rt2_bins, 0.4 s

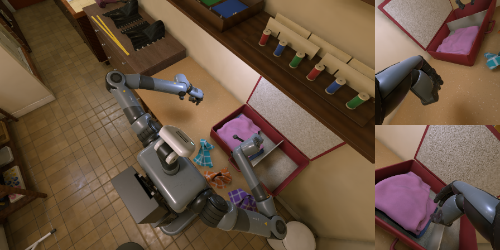R 525 -111 216, 5 3 -100, 100 4 5, 30, tips 17 24 124, 26 70 125, 6 70 125, -13 40 66. L 474 311 215, -2 -1 -100, -80 60 1, 0, tips 23 -44 81, 24 -48 124, 6 -43 75, -13 -40 67. Base. Camera -24 -187 1218, 30 36 -88, 77 -64 0

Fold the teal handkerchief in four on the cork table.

0 95 100 138 124 134 139 176 128 128 128 128 128 128 128 128 128 128 128 128 128 128 128 128 128 128 255 128 128 128 128 128 128 128 128 128 128 128 128 128 128 128
